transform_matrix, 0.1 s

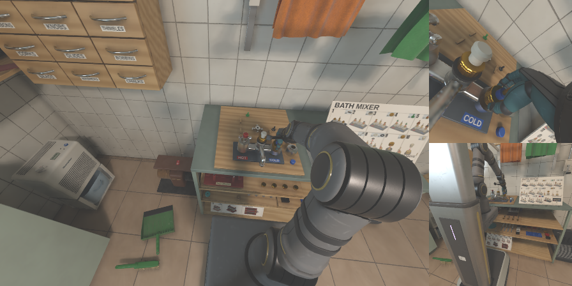R 489 -77 854, -1 1 -100, 98 -19 -1, 34, tips 12 15 104, 18 62 105, 4 62 105. Base. Camera 15 166 1406, 63 6 -77, 9 -100 0
matrix: 0.195 0.981 -0.006 0.489 0.981 -0.195 0.005 -0.077 0.004 -0.007 -1.000 0.854; gripper: 0.034; thumb: 0.012 0.015 0.104; index: 0.018 0.062 0.105; middle: 0.004 0.062 0.105
base: 0.000 0.000 0.000

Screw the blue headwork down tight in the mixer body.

matrix: 0.442 0.897 -0.004 0.489 0.897 -0.442 0.007 -0.077 0.004 -0.007 -1.000 0.854; gripper: 0.019; thumb: 0.017 0.043 0.095; index: 0.017 0.045 0.101; middle: 0.004 0.053 0.103
